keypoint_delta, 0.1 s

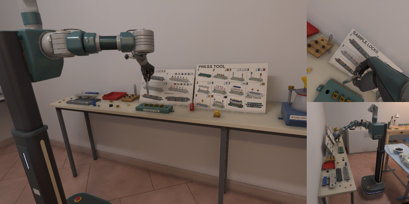R -65 255 1283, 0 100 0, 43 0 90, 7, tips 15 35 124, 24 58 126, 6 56 125, -10 43 56, -22 42 51. Base. Camera 457, -2 31 95, 100 8 0

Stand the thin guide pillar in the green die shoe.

R473515484503499505497499493t501516495i498489496m499492496r500500500l500500500 B500500500
